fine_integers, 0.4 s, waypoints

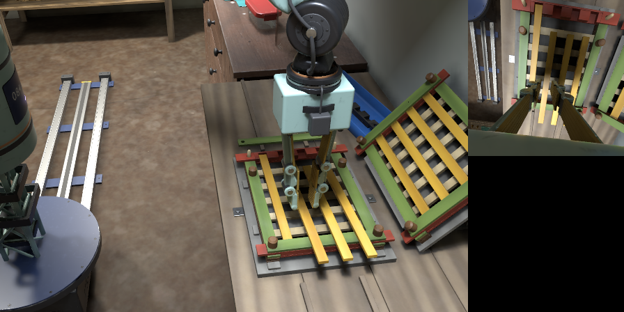R 783 -497 71, 0 -8 -100, 100 0 0, 28. Camera 563 -1142 706, 10 77 -63, 99 -13 -1
78276,-49686,7147,21729,21835,-907,2788

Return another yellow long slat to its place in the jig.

78389,-49702,5464,21721,21830,-910,2786
